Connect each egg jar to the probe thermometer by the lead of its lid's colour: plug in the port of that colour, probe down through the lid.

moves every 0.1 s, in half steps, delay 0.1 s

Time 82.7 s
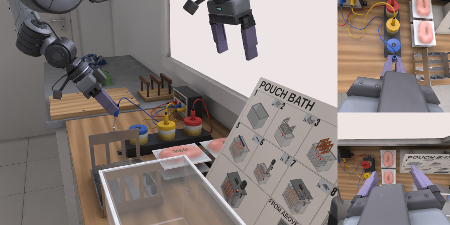C521 R539542451524596514550500413094e452500392 L462584483569571514521499402013e380498525

L559512512
L538520508501500498500
L514518500
L503510499
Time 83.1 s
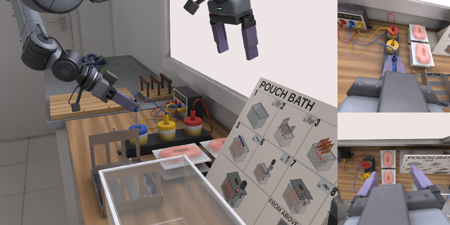C521 R539542451524596514550500413094e452500392 L472586485576561519525500403013e386501521

hold
hold
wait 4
L500502500503500499500
L500504500506500499500
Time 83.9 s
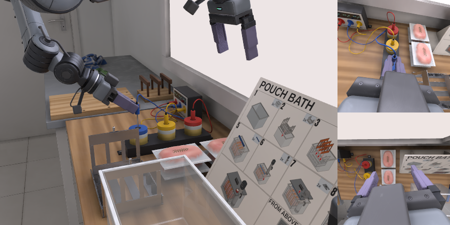C521 R539542451524596514550500413094e452500392 L473587485576562519524500403013e386501521

L500506500504500498500
L500508500
L499508502
L500508500
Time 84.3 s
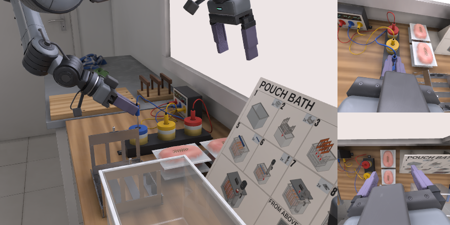C521 R539542451524596514550500413094e452500392 L473589485577560521524502403013e387502519

L500506500
hold
hold
hold
L500508500
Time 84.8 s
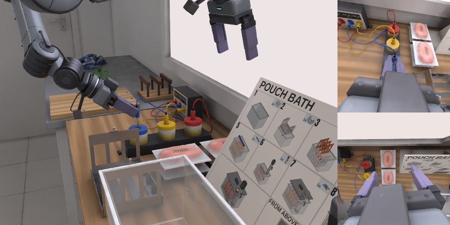C521 R539542451524596514550500413094e452500392 L472589485577560521524502403013e388502519

L500518500
L500526500
L497532501501500503500
L496532499499500504500
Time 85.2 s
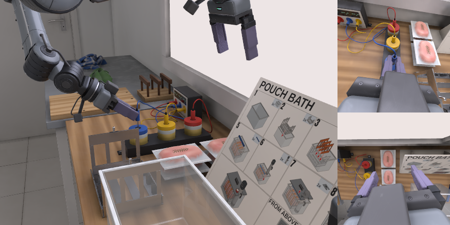C521 R539542451524596514550500413094e452500392 L472594485577560521524502403013e390502516

L494530501e518506495
L493528503499500504500
L493524503500500507500
hold
